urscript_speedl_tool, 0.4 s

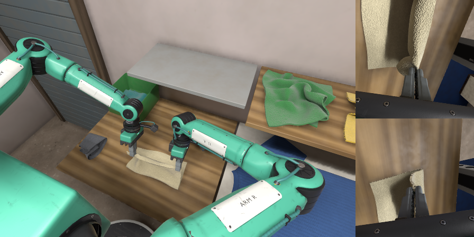R -4 719 362, -10 93 -36, -29 -37 -88, 4. L -200 714 427, -10 93 -35, -30 -36 -88, 3. Base. Camera 808, -1 75 66, 100 1 0

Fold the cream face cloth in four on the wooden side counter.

speedl(in_tool([-0.001, 0.069, 0.006, 0.28, -0.01, 0.00]), a=5) # right
rq_move(255) # right
speedl(in_tool([-0.003, 0.084, 0.015, 0.33, -0.01, 0.00]), a=5) # left
rq_move(253) # left
set_base([0.000, 0.000, 0.000])
